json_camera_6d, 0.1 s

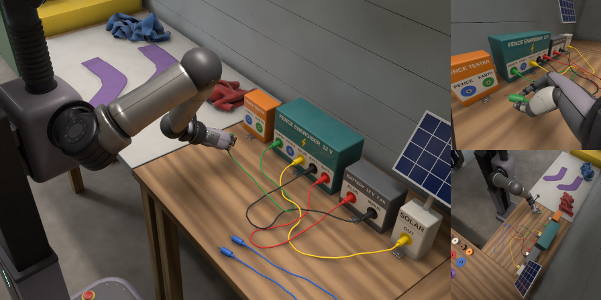R 14 -31 1460, 35 10 93, 88 30 -37, 5, tips 13 25 104, 14 48 106, 6 37 53, -9 36 46. Base. Camera 974, 0 -78 -63
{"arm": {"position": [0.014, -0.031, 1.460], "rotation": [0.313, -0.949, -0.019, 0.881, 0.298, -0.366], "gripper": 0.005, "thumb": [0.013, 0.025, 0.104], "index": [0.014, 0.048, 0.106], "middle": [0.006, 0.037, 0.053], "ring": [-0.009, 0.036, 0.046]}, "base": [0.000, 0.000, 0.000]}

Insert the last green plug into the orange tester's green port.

{"arm": {"position": [0.025, -0.045, 1.476], "rotation": [0.475, -0.873, -0.112, 0.699, 0.452, -0.555], "gripper": 0.000, "thumb": [0.014, 0.037, 0.101], "index": [0.016, 0.034, 0.101], "middle": [0.006, 0.037, 0.053], "ring": [-0.009, 0.036, 0.046]}, "base": [0.000, 0.000, 0.000]}
